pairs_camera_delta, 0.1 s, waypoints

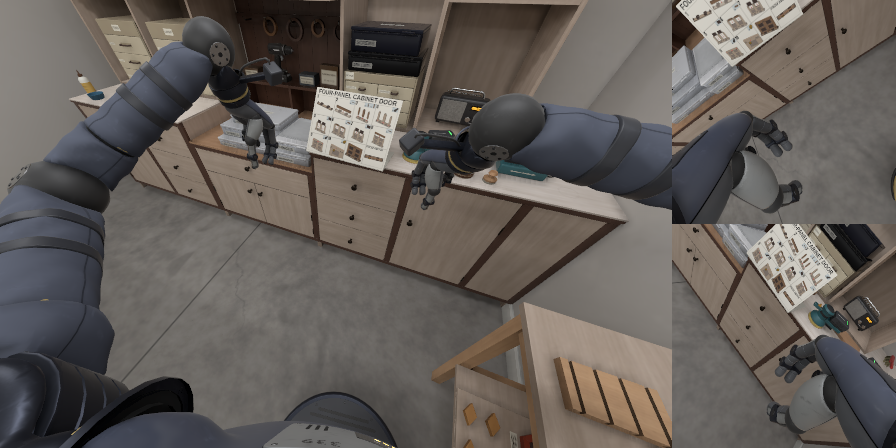R 185 -59 485, 0 68 74, -1 -74 68, 32, tips 15 24 124, 24 70 125, 6 70 126, -10 40 66, -22 39 60. L -176 -151 537, -10 88 47, -28 42 -86, 38, tips 15 -20 124, 24 -73 125, 6 -74 125, -10 -40 66, -21 -39 59. Base. Head 12 47. Camera 616, 0 -68 -73

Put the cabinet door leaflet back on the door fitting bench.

R: position x=+1 y=+0 z=+1 rotation rx=+0.6 ry=-0.5 rz=+0.1 grip=-1 thumb thumb_x=+0 thumb_y=+1 thumb_z=+0 index index_x=+1 index_y=+0 index_z=+0 ring ring_x=+0 ring_y=+0 ring_z=+0 little little_x=+0 little_y=+0 little_z=+0 | L: position x=+1 y=+0 z=+2 rotation rx=-0.1 ry=+0.5 rz=+0.6 grip=+1 thumb thumb_x=+1 thumb_y=+0 thumb_z=+0 index index_x=+0 index_y=+0 index_z=+0 middle middle_x=+0 middle_y=-1 middle_z=+0 ring ring_x=+0 ring_y=+0 ring_z=+0 little little_x=+0 little_y=+0 little_z=+0 | base forward=+70 left=-1 turn_left=-1.3 | head pan=+0.1 tilt=+0.0
